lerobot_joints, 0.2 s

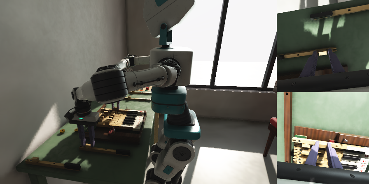R joints 84 15 -91 102 -97 89 -4, 386 -7 77, 0 -1 -100, -100 -3 0, 25. L joints 103 64 -122 111 -92 70 -44, 411 329 41, 0 0 -100, 100 1 0, 36. Torso joints 356. Base. Camera 48 871 525, 19 -92 -34, -98 -20 -1
{"right_j1.pos": 83.6, "right_j2.pos": 15.5, "right_j3.pos": -91.3, "right_j4.pos": 102.5, "right_j5.pos": -96.6, "right_j6.pos": 88.7, "right_j7.pos": -4.5, "right_grip.pos": 19, "left_j1.pos": 103.2, "left_j2.pos": 64.3, "left_j3.pos": -121.7, "left_j4.pos": 110.8, "left_j5.pos": -91.9, "left_j6.pos": 69.6, "left_j7.pos": -44.0, "left_grip.pos": 28, "t1.pos": 356.5, "forward.pos": 0.0, "left.pos": 0.0, "turn_left.pos": 0.0}

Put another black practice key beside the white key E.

{"right_j1.pos": 82.3, "right_j2.pos": 15.5, "right_j3.pos": -92.3, "right_j4.pos": 102.1, "right_j5.pos": -98.0, "right_j6.pos": 87.5, "right_j7.pos": -4.6, "right_grip.pos": 12, "left_j1.pos": 102.2, "left_j2.pos": 64.1, "left_j3.pos": -121.9, "left_j4.pos": 110.4, "left_j5.pos": -92.5, "left_j6.pos": 68.7, "left_j7.pos": -43.9, "left_grip.pos": 12, "t1.pos": 356.5, "forward.pos": -0.1, "left.pos": 0.0, "turn_left.pos": 0.0}
